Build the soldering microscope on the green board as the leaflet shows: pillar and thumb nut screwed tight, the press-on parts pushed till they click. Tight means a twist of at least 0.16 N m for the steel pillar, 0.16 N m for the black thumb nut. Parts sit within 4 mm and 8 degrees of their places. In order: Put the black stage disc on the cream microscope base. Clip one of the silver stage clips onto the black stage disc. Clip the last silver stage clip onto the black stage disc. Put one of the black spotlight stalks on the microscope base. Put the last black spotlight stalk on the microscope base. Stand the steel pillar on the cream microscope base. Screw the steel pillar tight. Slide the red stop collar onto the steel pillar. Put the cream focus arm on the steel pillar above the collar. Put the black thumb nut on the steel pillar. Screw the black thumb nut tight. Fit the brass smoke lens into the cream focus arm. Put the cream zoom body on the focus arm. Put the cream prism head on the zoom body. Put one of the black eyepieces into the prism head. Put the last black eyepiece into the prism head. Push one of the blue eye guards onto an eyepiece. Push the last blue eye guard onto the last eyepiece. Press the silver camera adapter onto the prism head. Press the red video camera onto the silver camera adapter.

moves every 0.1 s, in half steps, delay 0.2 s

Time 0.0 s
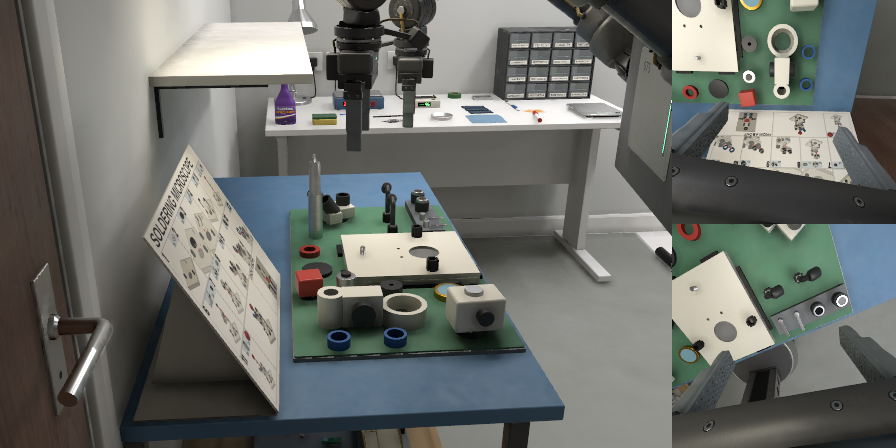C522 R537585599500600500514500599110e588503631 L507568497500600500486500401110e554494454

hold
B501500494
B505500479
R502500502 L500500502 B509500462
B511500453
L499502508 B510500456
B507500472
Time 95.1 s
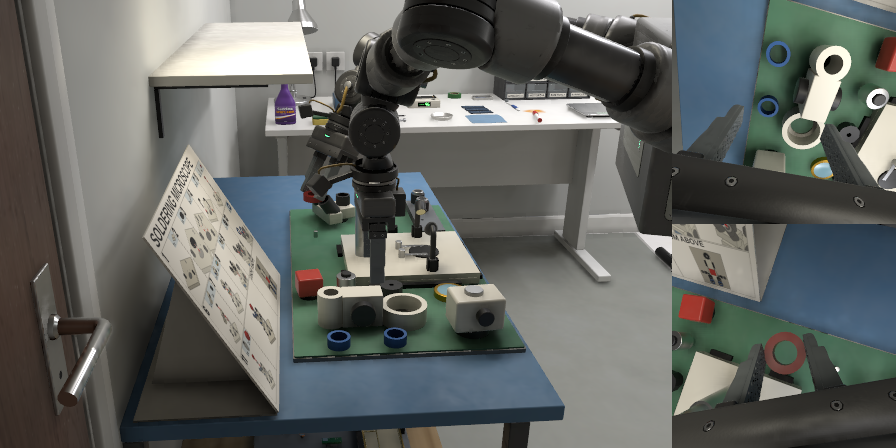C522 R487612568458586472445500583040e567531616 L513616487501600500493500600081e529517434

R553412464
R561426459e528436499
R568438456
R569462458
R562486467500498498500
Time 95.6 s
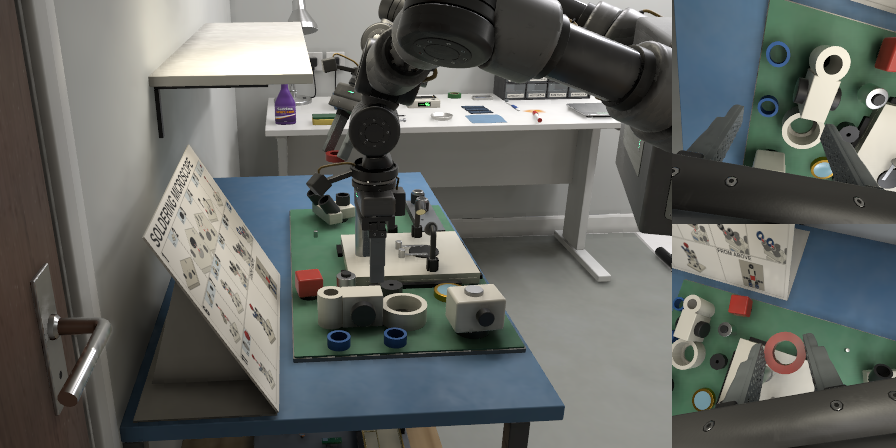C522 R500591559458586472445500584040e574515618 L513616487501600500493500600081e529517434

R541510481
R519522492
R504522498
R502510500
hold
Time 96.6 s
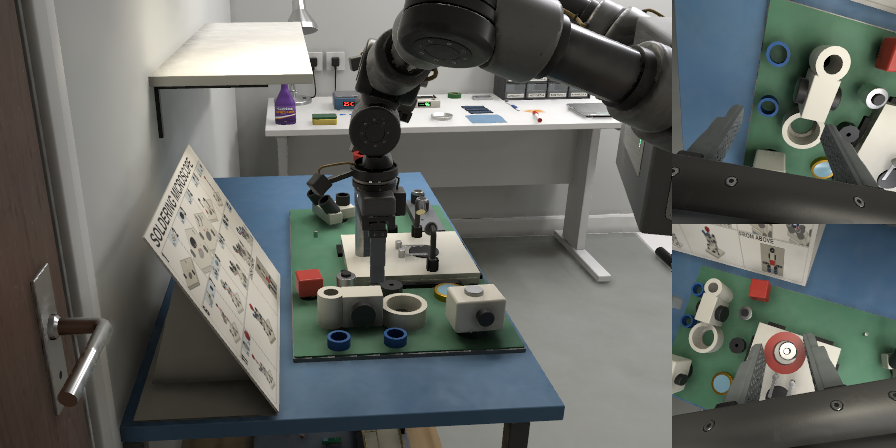C522 R511591554459587472444500583040e577511619 L513616487500600500493500600081e529517434

R500522500e494510497
R500518498e496504496
R500514498
R500520500
R500532500
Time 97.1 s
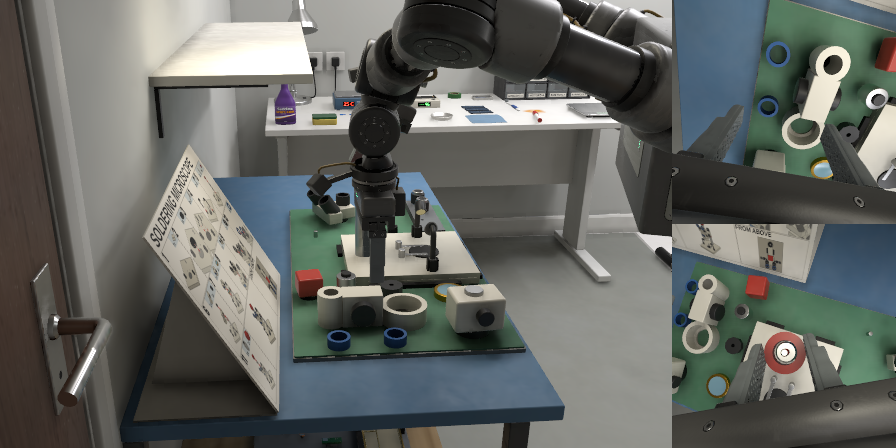C522 R510596553459587472444500583040e575514619 L513616487500600500493500600081e529517434

R502544500
R502550500
R500550500
R500550500
R500540500
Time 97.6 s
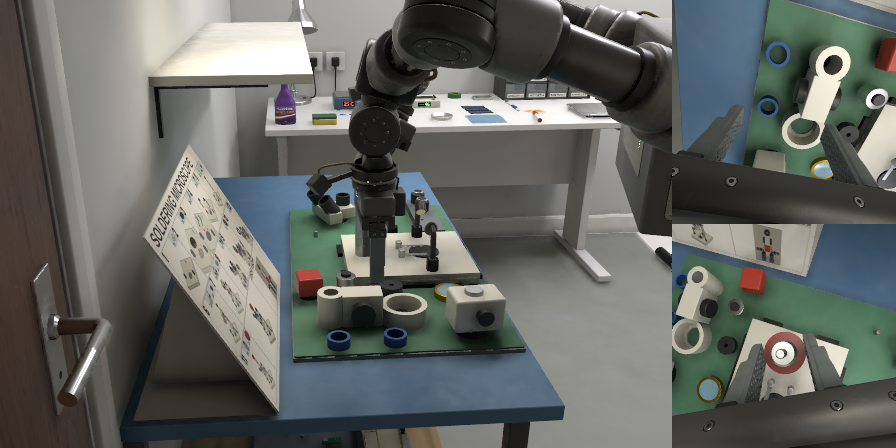C522 R511605554459587472444500583040e573519619 L513616487500600500493500600081e529517434

R502532500
Re496506498
R502506500
R500500500
hold
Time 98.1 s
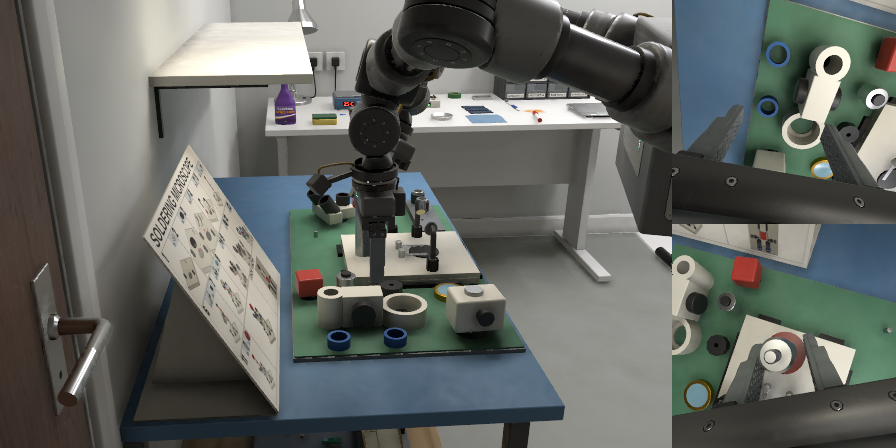C522 R511613554459587472444500583040e571525619 L513616487500600500493500600081e529517434

hold
R500500500500500500512
hold
hold
hold
R506488503
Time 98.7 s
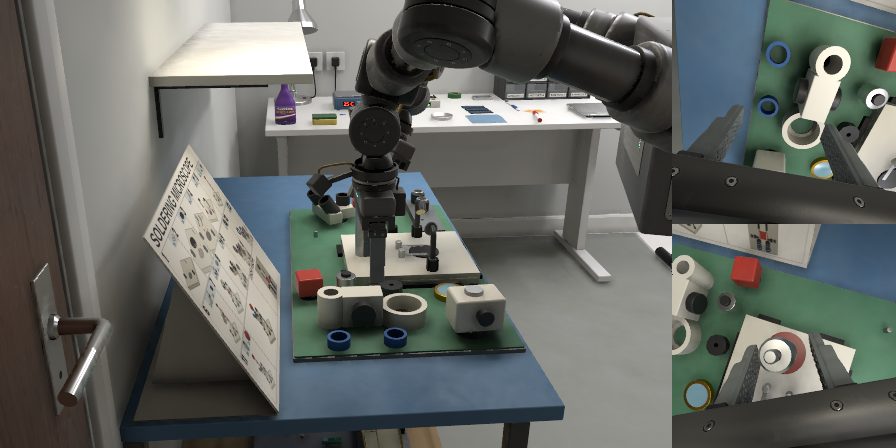C522 R511613554459587472444500583052e571525619 L513616487500600500493500600081e529517434

R515466510
R529450530502502498500
R544450556505504493500e544452539
R547466582506506487500e549460546
R534488603508506485500e546476550
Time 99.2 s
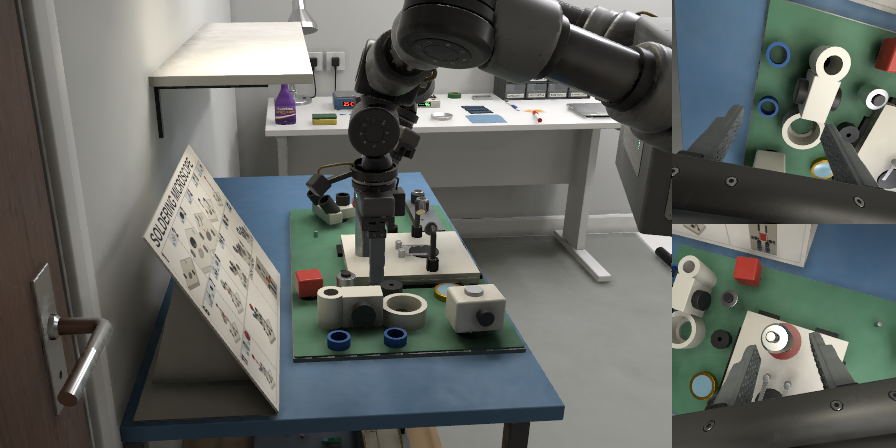C522 R514607557459587473445500583052e573521621 L512616487500600500493500600081e529517434

R517512613508508483519e537496547 L497506508
R500524617508508483500e526508537 L494516519
R488532615508508483500e515516528 L488530535
R483536613510508485500e506518517 L484538546
R482536601510508485500e497524510 L486542549
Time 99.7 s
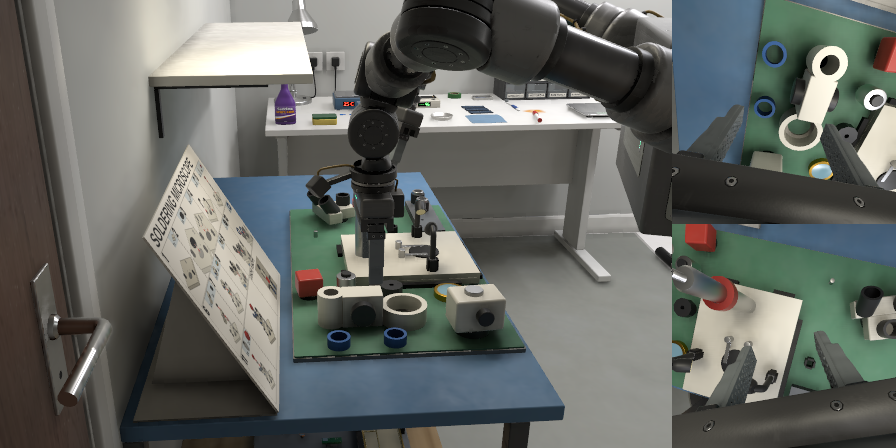C522 R520606582469593481450501587069e583517632 L512617489500600500493500600081e528518436

R484534587510508485500e491532507 L489542541
R488526569510508485500 L493536529
R494520552510508487500 L496532516
R498512534509506489500 L499522506
hold
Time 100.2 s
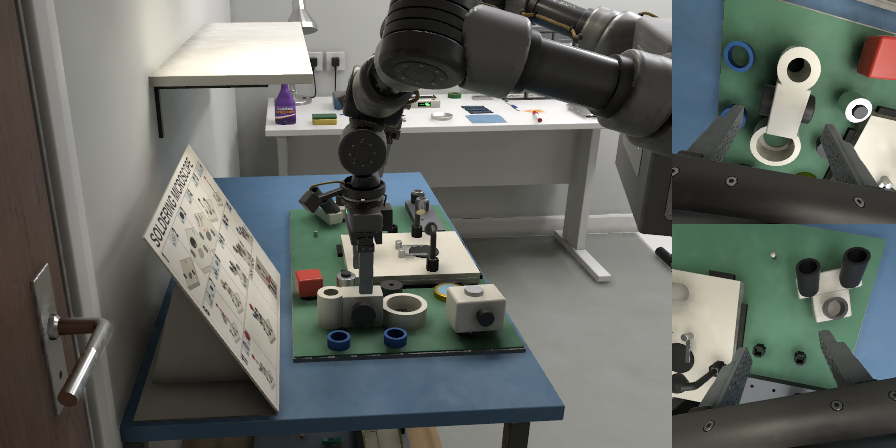C522 R516614604481598489456501590071e583523635 L509627499501600500493500600081e525525447

hold
hold
R500500500
L500502500
L500518500
L500536500500502502500
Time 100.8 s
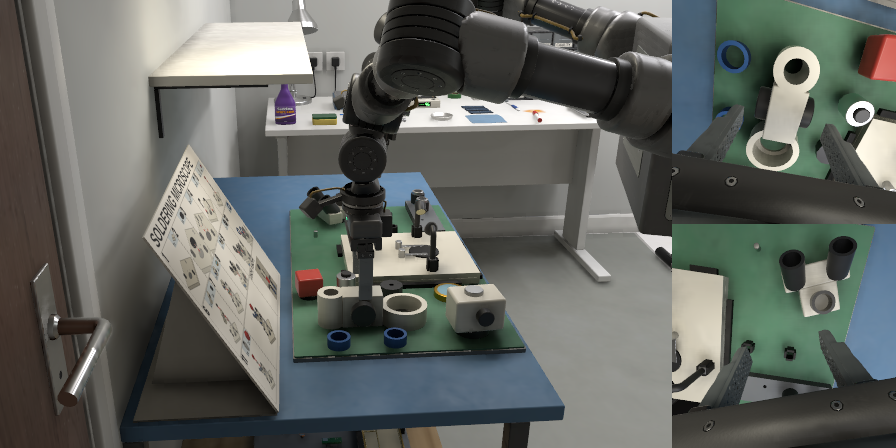C522 R516615607484598493458500591071e581523633 L509629499500600500493500600081e524527448

L500550500
L498552502
L500546500
L500532500500500500500
L500518500
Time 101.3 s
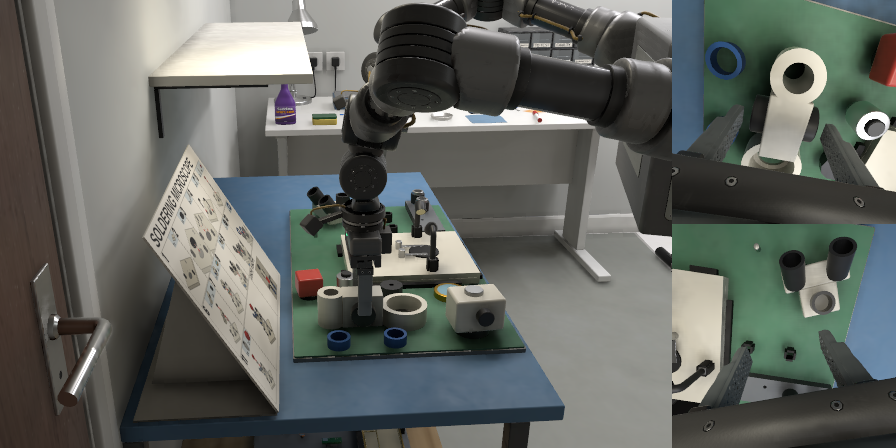C522 R516615607484598493458500591071e581523633 L509637499500600500494500600081e523533449

hold
L502502500
hold
L500500500500500500473
L500500500
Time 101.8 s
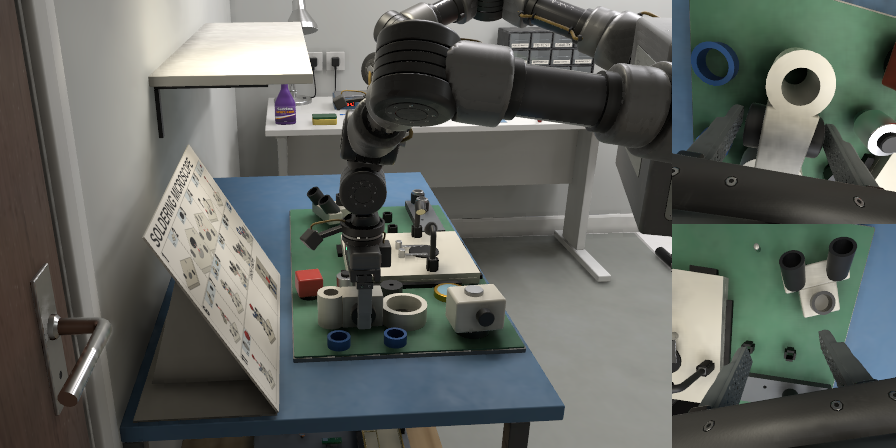C522 R516615607484598493458500591071e581523633 L509642499500600500494500600081e522537450

hold
hold
hold
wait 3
L500488500
L502472502
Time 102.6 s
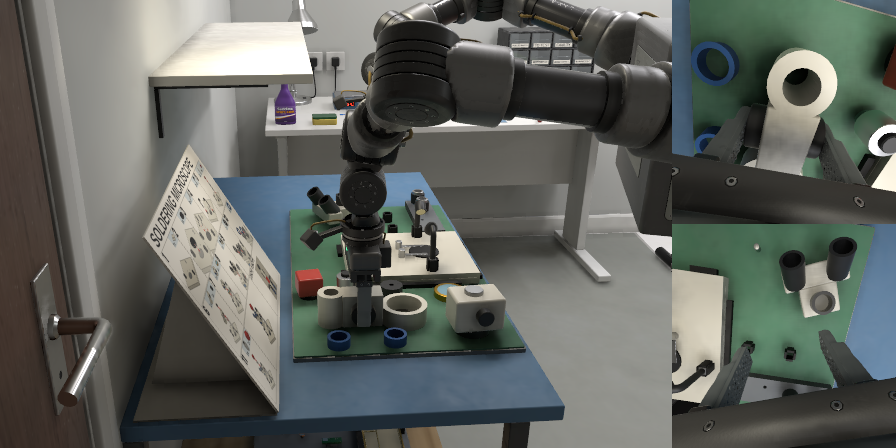C522 R516615607484598493458500591071e581523633 L509642499500600500494500600066e522537450

L505446513
L509426527e512444516
L515410546
L519406557
L520408567
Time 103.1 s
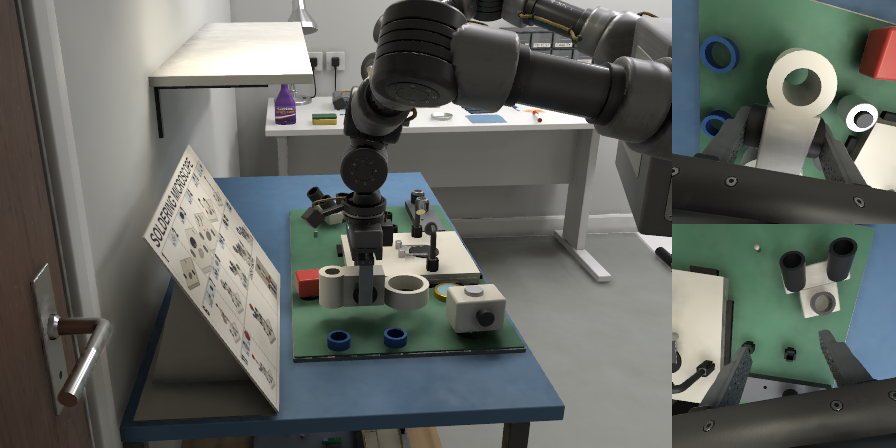C522 R515615606484598493458500591071e581523633 L510632502500600500494500600066e523531451

L520412569
L522414573
L523416575
L523418577
L523420579e536454567
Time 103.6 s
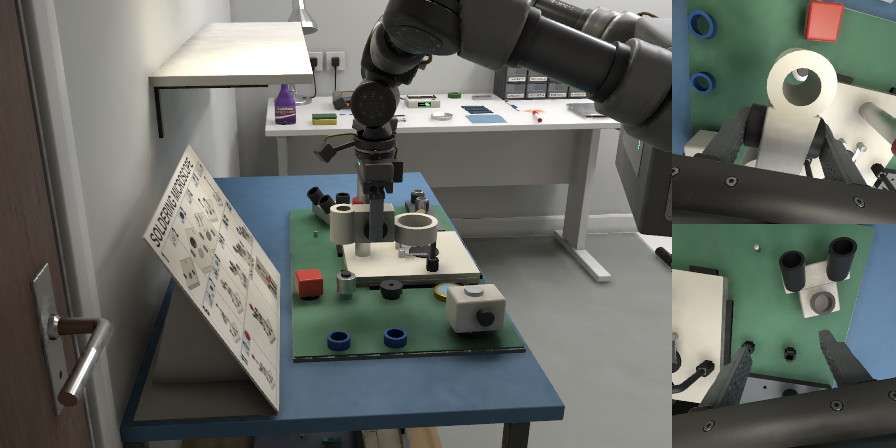C522 R515615607484598493458500591071e581523633 L515611519500600500494500600066e528517462

L523424581e540456571
L522428585e543462576
L524434587e545470580
L522444585e547480580
L521462581e543492578
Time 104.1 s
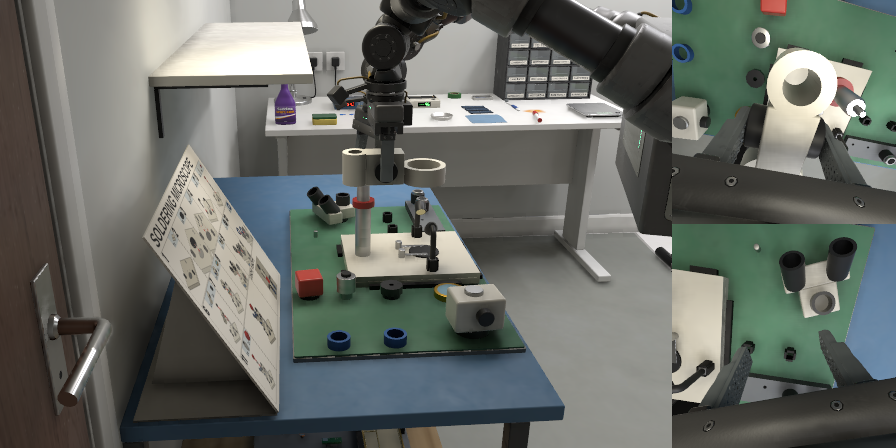C522 R515615607484598493458500591071e581523633 L520593538500600500494500600066e537507478

L516482570e536502569
L511504548e521510547
L503518525
L501516506
L500506500
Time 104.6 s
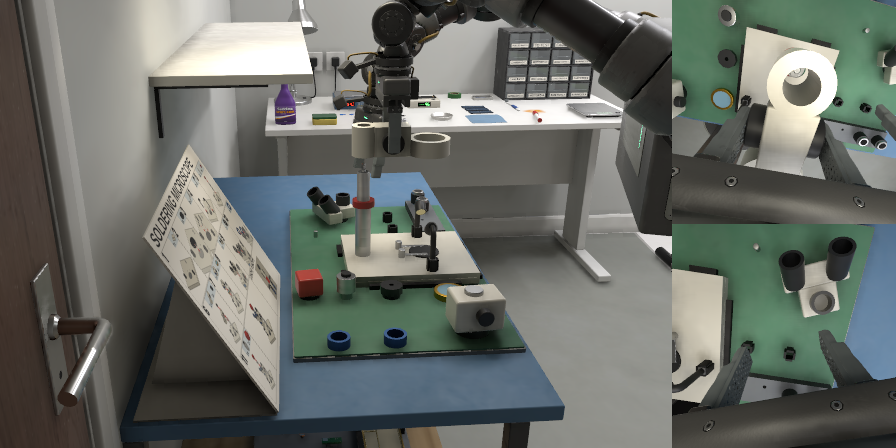C522 R516615607484598493458500591071e581523633 L524587555500600500494500600066e546505496

hold
hold
hold
L500508500
L500518498
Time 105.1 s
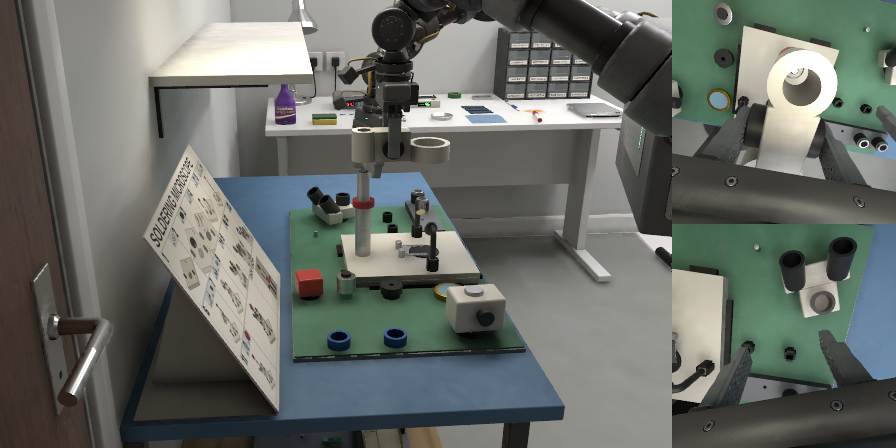C522 R516615607484598493458500591071e581523633 L524589555500600500494500600066e546507496

L500522498
L500518500
L500514500
L502514500
L502522498
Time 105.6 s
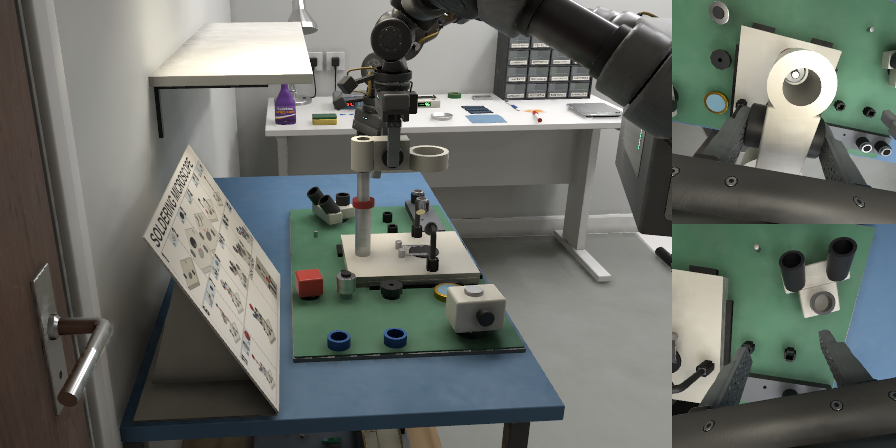C522 R515615607484598493458500591071e581523633 L524594555500600500494500600066e544509497

L502534498
L500548500
L500552500
L500546500
L500534500
